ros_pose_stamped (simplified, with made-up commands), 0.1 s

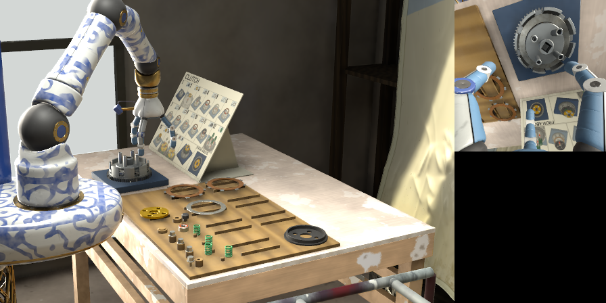R 339 443 122, 0 1 -100, 44 90 1, 124, tips 0 -70 147, 61 35 147, -61 35 147. Base. Camera 144 -1590 708, 20 94 -29, 98 -21 1
pose: {position: {x: 0.3388, y: 0.4426, z: 0.1221}, orientation: {x: 0.226, y: 0.974, z: 0.004, w: 0.001}}
gripper: {position: 0.1243}
thumb: {thumb_x: 0.0000, thumb_y: -0.0704, thumb_z: 0.1467}
index: {index_x: 0.0608, index_y: 0.0349, index_z: 0.1469}
middle: {middle_x: -0.0606, middle_y: 0.0349, middle_z: 0.1471}
base: {forward: 0.0000, left: 0.0000, turn_left: 0.000}

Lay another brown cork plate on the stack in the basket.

pose: {position: {x: 0.3873, y: 0.4187, z: 0.1198}, orientation: {x: 0.217, y: 0.976, z: 0.004, w: 0.001}}
gripper: {position: 0.1255}
thumb: {thumb_x: 0.0000, thumb_y: -0.0714, thumb_z: 0.1466}
index: {index_x: 0.0617, index_y: 0.0351, index_z: 0.1467}
middle: {middle_x: -0.0613, middle_y: 0.0352, middle_z: 0.1470}
base: {forward: -0.0001, left: 0.0000, turn_left: 0.000}
